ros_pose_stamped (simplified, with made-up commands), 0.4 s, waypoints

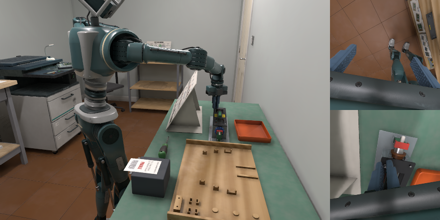R 560 -326 88, 0 0 -100, 90 -44 0, 8. L 367 328 270, 0 0 -100, 0 -100 0, 110. Base. Camera -431 -1116 532, 58 74 -35, 78 -62 -1
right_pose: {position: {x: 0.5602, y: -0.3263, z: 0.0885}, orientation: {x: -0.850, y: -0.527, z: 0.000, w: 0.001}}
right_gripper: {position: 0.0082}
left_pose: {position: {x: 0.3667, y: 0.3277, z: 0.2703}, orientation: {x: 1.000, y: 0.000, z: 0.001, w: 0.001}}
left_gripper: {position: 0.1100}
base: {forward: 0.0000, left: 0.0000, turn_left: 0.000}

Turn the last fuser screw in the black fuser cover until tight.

right_pose: {position: {x: 0.5605, y: -0.3264, z: 0.0875}, orientation: {x: -0.998, y: -0.070, z: 0.000, w: 0.001}}
right_gripper: {position: 0.0002}
left_pose: {position: {x: 0.3672, y: 0.3276, z: 0.2704}, orientation: {x: 1.000, y: 0.000, z: 0.001, w: 0.001}}
base: {forward: -0.0001, left: -0.0001, turn_left: 0.000}
